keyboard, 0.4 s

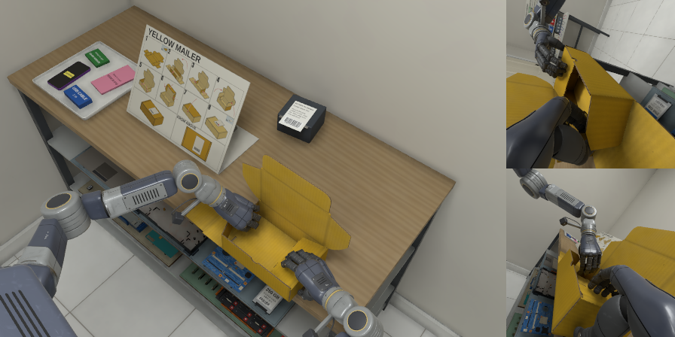R 100 1088 535, -31 84 44, -45 -54 72, 63, tips 15 7 124, 21 86 125, 5 85 125, -12 87 122, -28 90 109. L -17 1114 712, 35 87 36, -72 0 70, 0, tips 15 -40 123, 21 -52 125, 4 -51 124, -12 -50 121, -28 -48 109. Base. Camera 2011, 0 78 63, 100 0 0

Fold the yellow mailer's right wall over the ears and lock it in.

R> d2 f2 w3 i3 q11 j2 middle -1 1 0
